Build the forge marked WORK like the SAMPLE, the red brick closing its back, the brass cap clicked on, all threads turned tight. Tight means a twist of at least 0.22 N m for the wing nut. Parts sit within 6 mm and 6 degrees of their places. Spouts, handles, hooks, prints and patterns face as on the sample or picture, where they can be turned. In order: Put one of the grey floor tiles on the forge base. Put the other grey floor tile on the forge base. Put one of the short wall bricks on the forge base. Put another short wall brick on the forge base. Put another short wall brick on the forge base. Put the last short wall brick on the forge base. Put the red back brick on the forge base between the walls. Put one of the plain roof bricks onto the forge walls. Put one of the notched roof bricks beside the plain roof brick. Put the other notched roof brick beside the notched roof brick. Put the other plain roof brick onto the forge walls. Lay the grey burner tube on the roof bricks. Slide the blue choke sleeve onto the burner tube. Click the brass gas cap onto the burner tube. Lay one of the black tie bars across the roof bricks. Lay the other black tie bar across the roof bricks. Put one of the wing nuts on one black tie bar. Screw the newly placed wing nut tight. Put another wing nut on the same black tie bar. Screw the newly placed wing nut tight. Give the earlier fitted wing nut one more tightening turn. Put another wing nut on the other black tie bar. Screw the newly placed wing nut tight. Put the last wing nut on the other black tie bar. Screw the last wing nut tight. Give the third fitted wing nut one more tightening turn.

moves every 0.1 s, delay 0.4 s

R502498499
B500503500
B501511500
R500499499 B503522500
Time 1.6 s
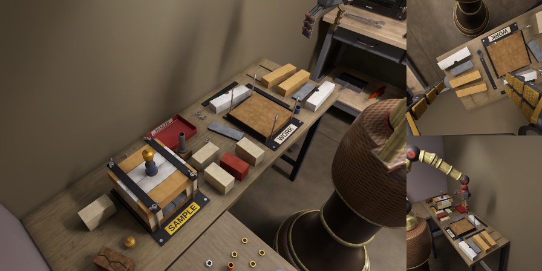C548 R625644531500600501408500461132e664521448

B505533500
B506543500
B506551500
B507557500
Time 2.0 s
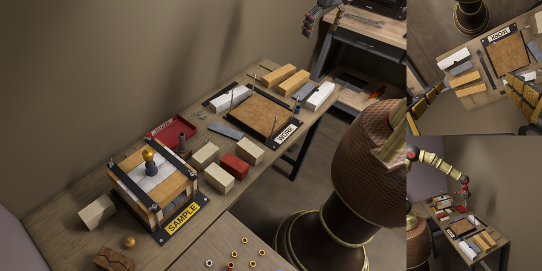C548 R624644530499600500408500461132e662521448

B508561500
B508564500
B508565500
B508563500
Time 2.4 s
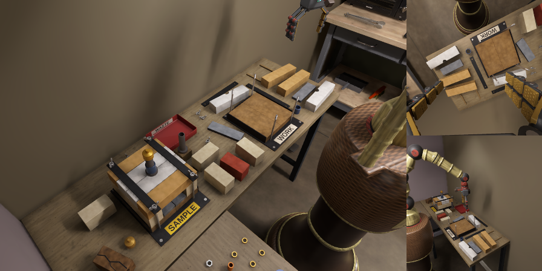C548 R605645525500600500408500461132e646521444

B508559500
B507552500
B505545500
R505498500 B504535500
